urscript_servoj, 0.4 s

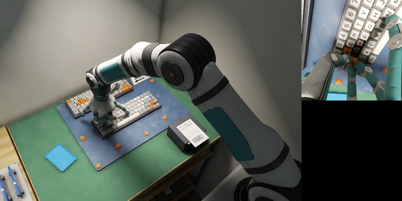R joints -10 51 82 0 46 -136, 672 109 57, 0 0 -100, -83 56 0, 11, tips 0 -14 146, 94 -30 142, 9 11 146, -7 10 146, -94 -31 143. Torso joints 764. Base. Camera 107 382 895, 48 -45 -75, -63 -77 5
servoj([-0.1748, 0.8956, 1.4365, -0.0007, 0.8074, -2.3683])
rq_move(238)
set_thumb([0.000, -0.014, 0.146])
set_index([0.094, -0.030, 0.142])
set_middle([0.009, 0.011, 0.146])
set_ring([-0.007, 0.010, 0.146])
set_little([-0.094, -0.031, 0.143])
set_torso([0.764])
set_base([0.000, 0.000, 0.0000])

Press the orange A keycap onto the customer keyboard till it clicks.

servoj([-0.1779, 0.8985, 1.4389, -0.0018, 0.8032, -2.3993])
rq_move(255)
set_thumb([0.000, -0.010, 0.145])
set_index([0.096, -0.032, 0.141])
set_middle([0.005, 0.007, 0.144])
set_ring([-0.005, 0.010, 0.145])
set_little([-0.097, -0.031, 0.141])
set_base([0.000, 0.000, -0.0001])
